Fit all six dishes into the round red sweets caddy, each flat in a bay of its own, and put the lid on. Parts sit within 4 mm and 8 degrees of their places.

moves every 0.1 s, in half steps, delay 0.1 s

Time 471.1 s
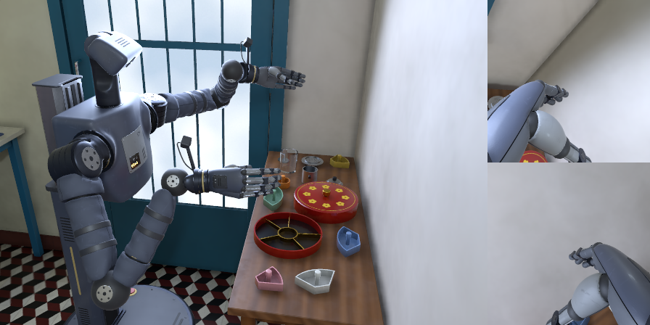C525 R515619490581512557558475423096t515488623i521606624m504606625r487607622l472604602e422682448 L548586599589518457458491410096t515512623i521394624m504394625r487393622l472396602e478621659

hold
B500500495
B500500482
R498500498 L500500498 B500500464
L501500494 B500500448
B500500438
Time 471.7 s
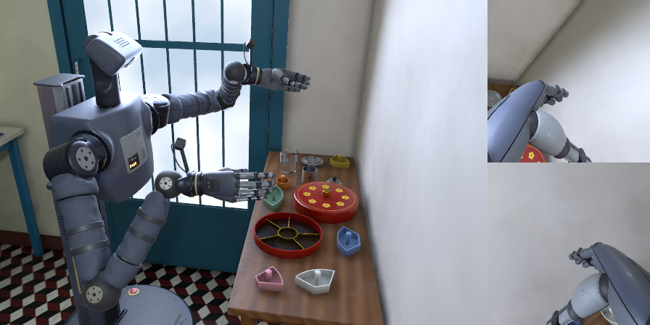C525 R511619482585512551552475419096t515488623i521606624m504606625r487607622l472604602e417682447 L551586588585518451452491413096t515512623i521394624m504394625r487393622l472396602e484621655

R499500496 B500500434
B500500435
B500500441
B500500452
B500500467
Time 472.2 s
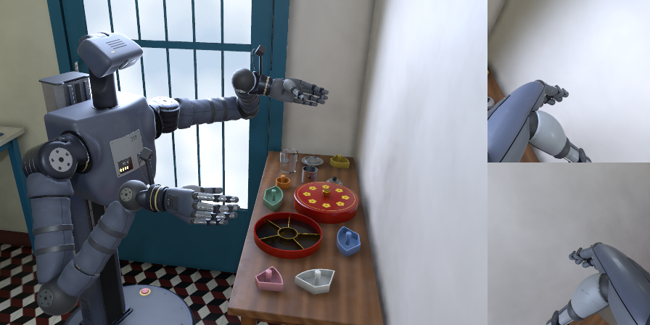C525 R492619455595512530532475409096t515488623i521606624m504606625r487607622l472604602e392682443 L556586549572518432433491426096t515512623i521394624m504394625r487393622l472396602e506621630

R501498504 B500500485
R503498507 L499500506
hold
hold
hold
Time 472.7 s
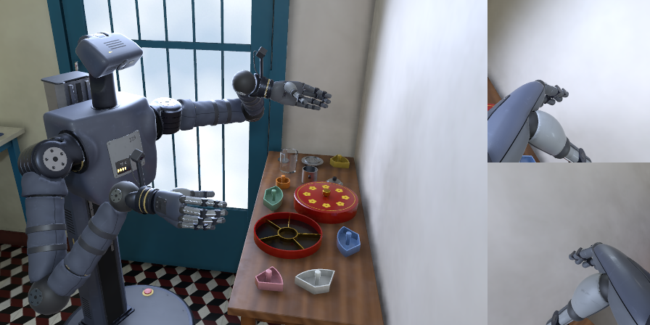C525 R488619452596512526528475407096t515488623i521606624m504606625r487607622l472604602e386682444 L556586542569518429430491429096t515512623i521394624m504394625r487393622l472396602e511621623

hold
hold
R500500500
hold
hold
hold
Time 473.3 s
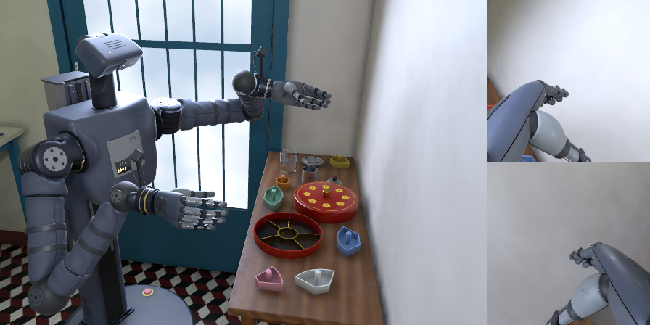C525 R488619452596512526528475407096t515488623i521606624m504606625r487607622l472604602e386682444 L556586542569518430430491429096t515512623i521394624m504394625r487393622l472396602e511621623

Li499500500m500504500
Li498500500m500524497r500516501l500505502
Li496500500m501551480r500544493l502529507
Li495500500m502555456r502562465l506558491
Lm502534457r503548448l507558463
Lm501512474r502519457l505533455
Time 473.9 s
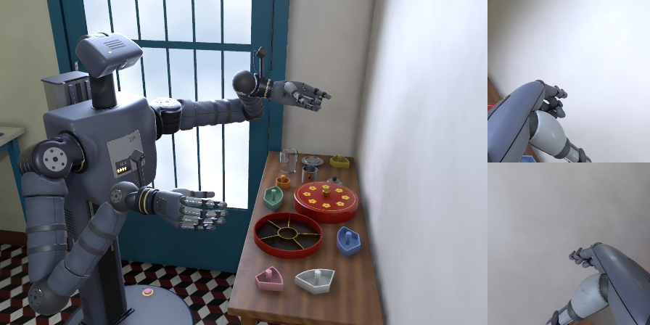C525 R488619451596512526528475407096t515488623i521606624m504606625r487607622l472604602e386682444 L556586542569518430430491429077t515512623i517394624m505445605r488439612l474428608e511621623

Lm500503492r501503481l501507467
Lm500501495l500500489
Lt500498501i500502501r500501496l500499495
L500510492502502500500t500490501i500511501
L500524482504506503500t500488501i500512501m500500499
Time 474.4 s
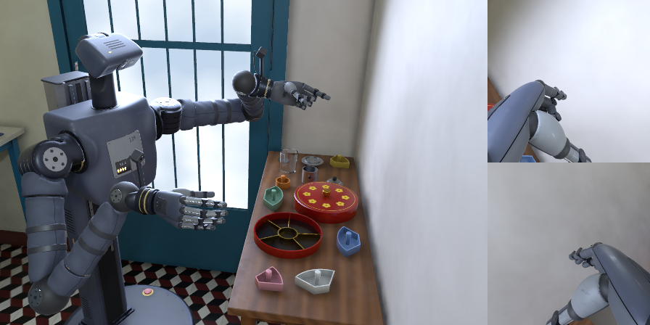C525 R488619451596512526528475407096t515488623i521606624m504606625r487607622l472604602e386682444 L556586542569518430430491429070t515512623i515397625m506456575r490460570l479462562e511621623

L501546465506512503500t500487501i500512500
L502564449507518504500i500510500
L501576441509522506500i500511500
L500578439509522506500t500497498i500511500e500524492
L499578441509522504500t500492499i500511500e499522494
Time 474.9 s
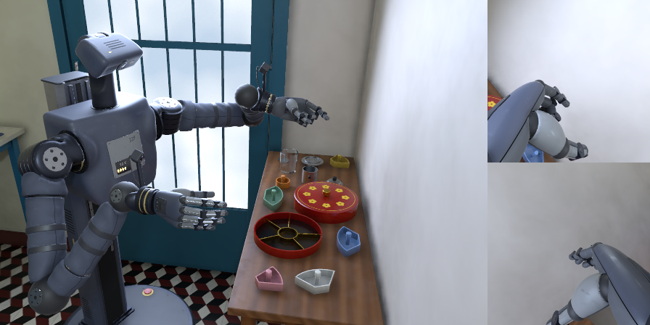C525 R488619452596512526528475407096t515488623i521606624m504606625r487607622l472604602e386682444 L556600532559524423422492438045t515496625i515416626m506456575r490460567l478460560e511626622

L501578441511522504500t500490500i500505500e500526488
L501578441511522504500t500489500i500505500e501528484
L502578439510520502500t500489500e503526484
L500582439510520502500t500496500i500508499m500500499r500500499
L500584439512520502500t500501500i500501500m501500500
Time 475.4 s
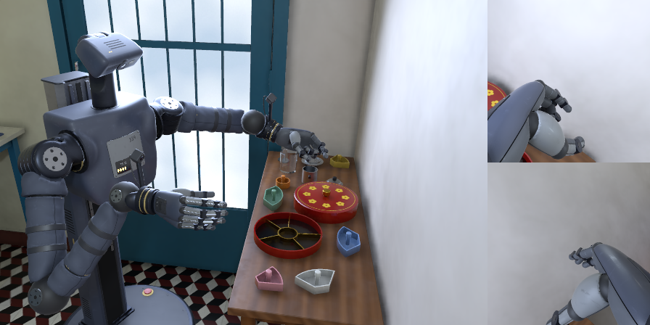C525 R488619452596512526528475407096t515488623i521606624m504606625r487607622l472604602e386682444 L555622515541534415411494454026t515483625i516427626m506457574r490460567l478460560e511633618

L501584441512522502500t500498499i500503499m501500500
L501586441512522502500t500497500i500497500m500500501
L500588439510520502500t500496500m499500500e502526470
L500590439510520500500
L502588439512520500500i499499500
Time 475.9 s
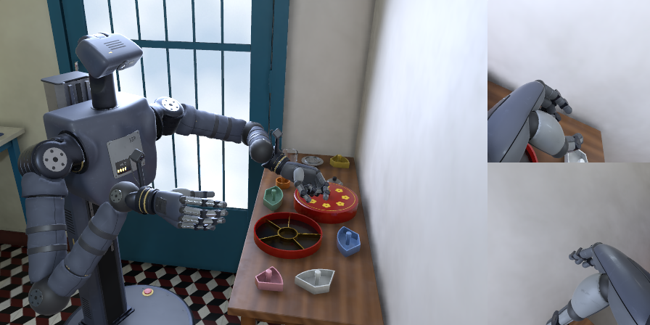C525 R488619452596512526528475407096t515488623i521606624m504606625r487607622l472604602e387682444 L555646498523544413404496472022t515480624i516428625m506457574r490460566l478460560e512642610

L502586439512520500500
L500576439511520498500
L499568441511520498500e503512454
L501556445510518500500e507502454
L501542451508516500500
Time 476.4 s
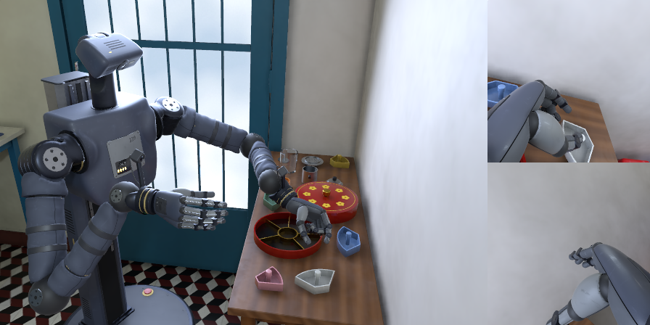C525 R488619451596512526528475407096t515488623i521606624m504606625r487607622l472604602e386682444 L554668481507553415400499491021t515479624i515427625m506457574r490460566l478460560e512648599

L501530464506512499500
L500518478504508499500
L498510489
L500502498
hold
